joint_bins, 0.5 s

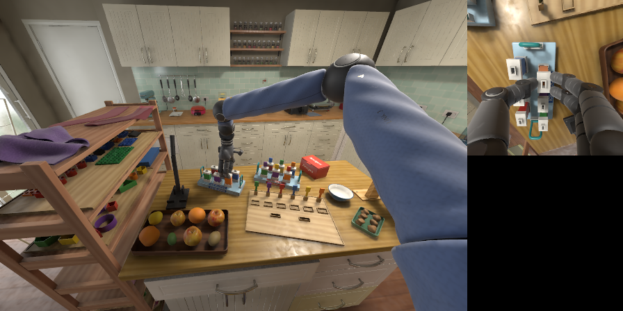R joints 114 16 -121 87 -68 24 9, 852 -42 125, -1 0 -100, -87 49 1, 22, tips 0 -25 177, 15 18 178, -15 20 178. Torso joints 700. Base. Head -5 30. Camera 148 -12 641, 86 -8 -50, -9 -100 0

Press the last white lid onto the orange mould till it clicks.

127 127 127 129 128 124 129 12 128 128 128 128 128 128 128 128 128 128 128 128 128 128 128
